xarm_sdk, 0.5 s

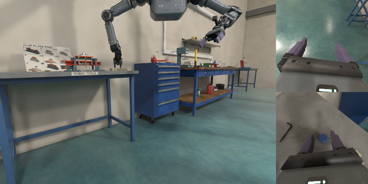R -217 -530 905, -74 -20 -65, -25 97 0, 54. L 478 187 1028, 53 -58 -62, -80 -59 -12, 94. Base. Camera 1380 -194 869, -99 -6 -16, -6 100 -1
right.set_servo_cartesian([-216.6, -529.8, 905.3, -179.7, -49.8, -165.5])
right.set_gripper_position(488)
left.set_servo_cartesian([478.0, 187.0, 1027.9, -169.0, -51.1, -62.0])
left.set_gripper_position(850)
base.move(0.0, 0.0, 0.0)

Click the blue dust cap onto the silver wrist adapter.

right.set_servo_cartesian([-227.9, -532.0, 882.1, -179.7, -49.8, -165.5])
left.set_servo_cartesian([477.9, 187.1, 1028.0, -169.0, -51.1, -62.0])
base.move(-0.1, 0.0, 0.0)
